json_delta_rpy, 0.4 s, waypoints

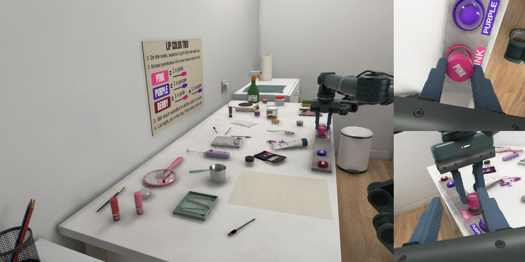R 406 -31 113, 33 94 0, 94 -33 -1, 46. L 461 77 58, 0 0 -100, -100 3 0, 33. Base. Camera 467 1334 458, 41 -85 -32, -91 -42 -5

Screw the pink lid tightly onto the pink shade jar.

{"right": {"position": {"x": 0.2, "y": 0.4, "z": 0.2}}, "left": {"position": {"x": -0.1, "y": 0.3, "z": -6.7}, "rotation": {"roll": 0.0, "pitch": 0.0, "yaw": 7.5}, "grip": 0.00}, "base": {"forward": 0.0, "left": 0.1, "turn_left": 0.0}}
